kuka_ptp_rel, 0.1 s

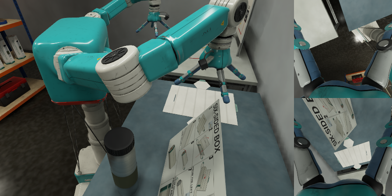R joints 91 76 -64 83 103 -108 -60, 489 -402 1128, 0 0 -100, 0 100 0, 126, tips 0 -105 99, 104 0 100, 0 102 102, -104 0 100. L joints 96 70 -67 112 -69 98 -25, 406 245 1094, 0 0 -100, 0 -100 0, 126, tips 0 105 99, 104 0 100, 0 -102 102, -104 0 100. Torso joints 427. Base. Camera 255 -838 1430, 7 79 -60, 99 -10 -2

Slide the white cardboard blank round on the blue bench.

R: PTP_REL {A1 0.07, A2 -0.46, A3 -0.13, A4 -0.54, A5 -0.18, A6 -0.06, A7 -0.13}
L: PTP_REL {A1 -0.17, A2 -0.10, A3 -0.10, A4 -0.43, A5 -0.14, A6 -0.01, A7 -0.41}
SET_base({forward 0.4, left 0.1, turn_left -0.10})
